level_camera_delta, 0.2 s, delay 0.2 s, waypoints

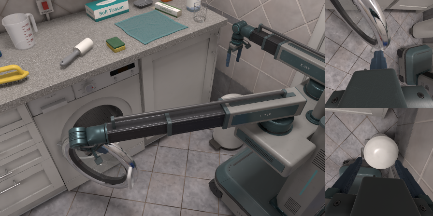R 437 974 1420, 0 100 0, 81 0 58, 80. L -254 947 712, 20 88 42, 76 -41 50, 0. Camera 1651, 0 69 72, 100 1 0

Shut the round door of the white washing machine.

R500550500500500500500 L500550500500500500500
